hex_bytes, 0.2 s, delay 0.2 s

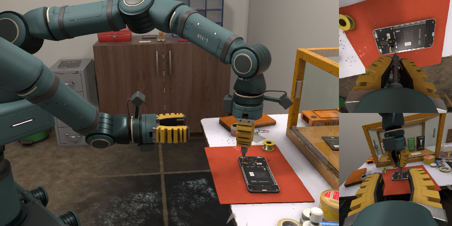R 24 323 694, 100 0 6, 6 1 -100, 46. L 179 360 695, 0 100 0, -35 0 -94, 9. Camera 447, -1 38 92, 100 2 0

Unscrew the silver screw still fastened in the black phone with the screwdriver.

8008008008008008007D37FA7F87FF80080127AF6B
